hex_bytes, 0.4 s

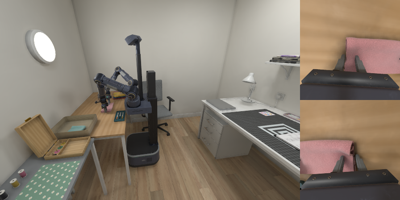R -621 691 1565, 2 98 -17, -12 17 98, 36. L -590 692 1337, -3 98 18, -13 -18 98, 31. Base. Camera 1490, -1 39 92, 100 3 0

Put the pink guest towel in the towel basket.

8077D28068168007FED1B7FD8338067FB80D806D1F800800800
